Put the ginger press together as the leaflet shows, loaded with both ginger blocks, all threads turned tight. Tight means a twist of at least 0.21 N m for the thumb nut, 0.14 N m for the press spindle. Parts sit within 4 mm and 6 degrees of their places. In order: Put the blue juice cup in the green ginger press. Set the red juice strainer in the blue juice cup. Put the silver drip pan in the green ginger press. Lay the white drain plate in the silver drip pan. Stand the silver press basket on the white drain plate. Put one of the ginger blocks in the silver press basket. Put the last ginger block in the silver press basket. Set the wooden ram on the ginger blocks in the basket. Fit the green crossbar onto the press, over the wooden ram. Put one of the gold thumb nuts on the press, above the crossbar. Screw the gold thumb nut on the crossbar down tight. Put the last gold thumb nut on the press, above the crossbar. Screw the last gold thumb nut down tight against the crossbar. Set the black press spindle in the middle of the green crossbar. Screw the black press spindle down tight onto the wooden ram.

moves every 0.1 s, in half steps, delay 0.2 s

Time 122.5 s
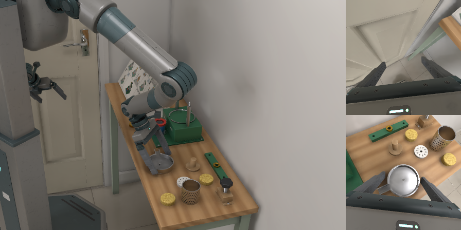C531 R503766581547586481462500407111e511653544 L358775717529581550596473488128e266690651

R497494500
R497476500499498502493
R495452506500492503504
R485428524500478507500
R471412543499464512500
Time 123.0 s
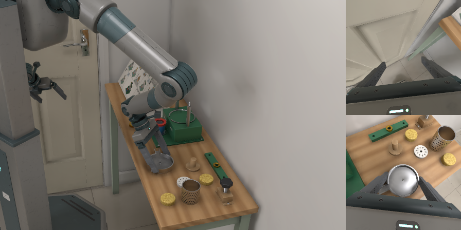C531 R503765581547586481463500407109e512651543 L358775717529581550596473488128e266690651

R461412563498454513500
R457420575499450514500
R460434585500448513500e516482519
R463442587502448511500
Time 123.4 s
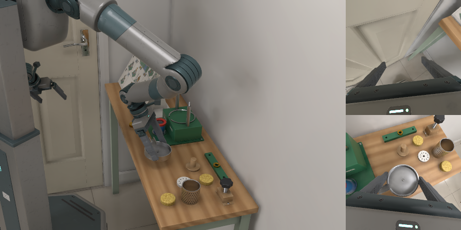C531 R497749590543590492487497401109e515644542 L358775717529581551596473488128e266690651

R469448589501448508500
R475450591502448507500
R484454593502446507500
R493456594504446505500
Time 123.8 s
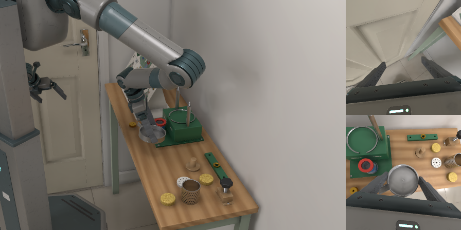C531 R493741604539592503515497401109e518642546 L358775717529581550596473488128e266690651

R503458594505446504500
R513460594506448502500
R525462591507448500500
R536466586507448500500
